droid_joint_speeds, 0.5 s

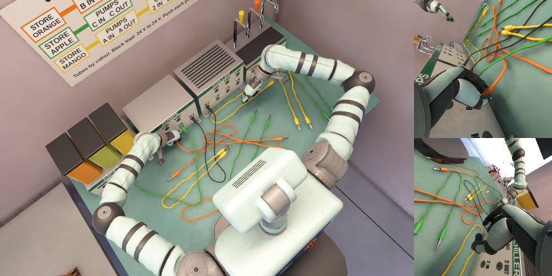R joints 43 86 -28 107 144 -83 -42, 445 -304 147, 12 1 -99, 1 100 1, 13, tips 15 22 91, 14 57 92, 5 37 62. L joints 89 44 -87 85 122 -44 -36, 546 22 48, 18 -1 -98, 4 100 -1, 10, tips 13 -29 103, 17 -52 104, 4 -52 105. Torso joints 212. Base. Camera 54 115 1104, 36 -17 -92, -64 -76 -10

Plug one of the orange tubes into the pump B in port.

[0.00, 0.00, 0.00, 0.00, 0.00, 0.00, 0.00, 0.84, 0.000, 0.000, 0.000, 0.000, 0.000, 0.000, 0.000, 0.000, 0.000, 0.00, -0.01, 0.01, -0.03, 0.02, -0.02, -0.02, 0.84, 0.000, 0.032, 0.011, 0.002, -0.023, 0.008, 0.000, -0.015, 0.004, 0.000, 0.000, 0.000, 0.000]
